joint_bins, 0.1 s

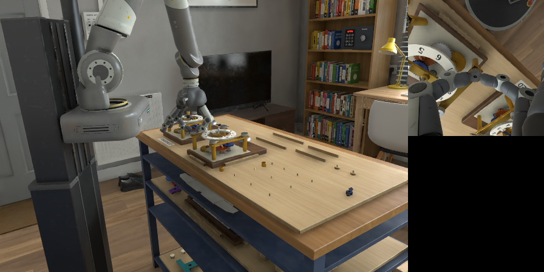R joints -16 22 33 138 -35 30 -93, 305 257 110, 0 0 -100, -92 38 0, 16, tips 0 -22 158, 30 118 162, 0 18 160, -30 119 162. Torso joints 835. Base. Camera 357 -942 461, -1 95 -30, 100 -1 -5

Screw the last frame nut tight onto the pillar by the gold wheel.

119 127 118 128 136 126 164 3 128 129 128 128 126 129 128 127 128 128 128 128 128 128 128 128
